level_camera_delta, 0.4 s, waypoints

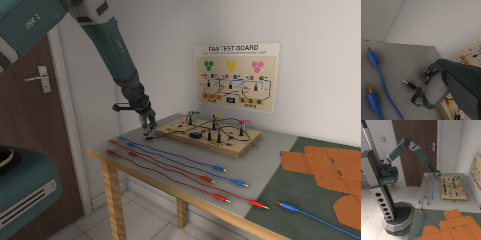R -138 336 862, 8 100 -2, 25 0 97, 11, tips 17 29 106, 17 65 108, 6 43 74. Base. Camera 364, -1 31 95, 100 3 0

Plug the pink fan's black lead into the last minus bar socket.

R500508500501503502493t500507497i501493497m500500498 B500500500
